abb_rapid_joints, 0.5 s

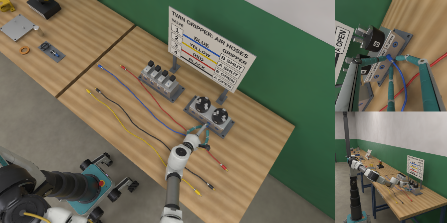R joints 72 68 -109 99 -4 -28 -82, 711 -381 936, 82 4 -57, -57 -3 -82, 33, tips 0 -23 199, 20 11 199, -20 11 200. Torso joints 433. Camera 319 -464 1998, 29 25 -92, 67 -74 1
MoveAbsJ [71.9,68.1,-108.8,98.9,-3.5,-27.6,-82.1], vmax, fine, tool0;
g_MoveTo 33.3;
Set_thumb [0.0,-23.1,199.3];
Set_index [19.9,11.4,199.5];
Set_middle [-20.1,11.4,199.6];
Set_torso [432.8];

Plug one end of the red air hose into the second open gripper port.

MoveAbsJ [73.1,66.2,-107.8,110.7,6.6,-61.7,-73.6], vmax, fine, tool0;
g_MoveTo 43.4;
Set_thumb [0.0,-28.6,199.3];
Set_index [24.4,14.1,199.5];
Set_middle [-24.6,14.1,199.6];
